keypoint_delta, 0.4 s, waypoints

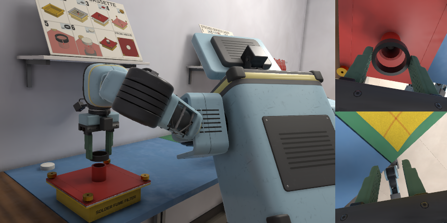R 400 320 1271, 1 100 0, 97 -1 26, 35. L -196 256 802, -1 100 0, 67 0 74, 57. Base. Camera 410, 1 15 99, 100 -4 0

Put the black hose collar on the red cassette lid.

R500500500 L498509499500498498506500505 B500500500
